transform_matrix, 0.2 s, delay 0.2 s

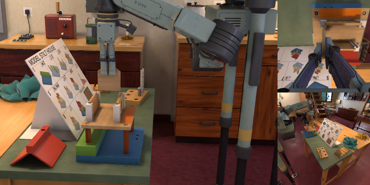R 568 208 236, 0 -1 -100, 10 100 -1, 5. Base. Camera 485 1316 510, -1 -95 -30, -100 1 1
matrix: -0.995 0.100 0.000 0.568 0.100 0.995 -0.005 0.208 0.000 -0.005 -1.000 0.236; gripper: 0.005
base: 0.000 0.000 0.000

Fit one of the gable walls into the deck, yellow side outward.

matrix: -0.995 0.099 -0.001 0.568 0.099 0.995 -0.006 0.207 0.000 -0.006 -1.000 0.228; gripper: 0.000
